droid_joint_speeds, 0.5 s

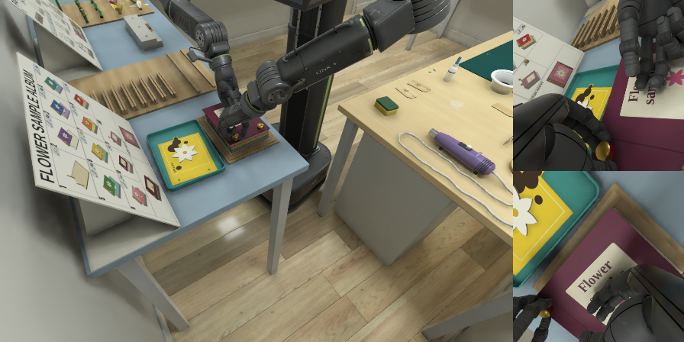R joints 62 16 -88 98 -124 48 8, 449 164 886, 23 95 -21, -4 -21 -98, 18, tips 13 24 104, 20 55 105, 5 55 105, -8 34 56, -18 33 50. L joints 97 57 -127 100 107 -24 -28, 505 227 859, -1 1 -100, -57 82 1, 16, tips 11 -24 105, 20 -53 105, 5 -53 105, -8 -34 55, -18 -33 50. Torso joints 723. Base. Camera 845 656 1368, -45 -46 -77, -72 69 1

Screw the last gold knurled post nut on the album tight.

[-0.01, 0.00, -0.01, -0.01, -0.01, -0.01, 0.00, 0.72, 0.000, 0.000, 0.000, 0.000, 0.000, 0.000, 0.000, 0.000, 0.000, 0.000, 0.000, 0.000, 0.000, 0.000, 0.000, -0.16, 0.06, 0.20, 0.00, -0.15, -0.08, 0.08, 1.00, 0.004, -0.037, -0.016, -0.003, 0.019, -0.007, 0.000, 0.018, -0.009, 0.000, 0.000, -0.003, -0.001, 0.000, -0.003, 0.006, 0.000, 0.000, 0.000]
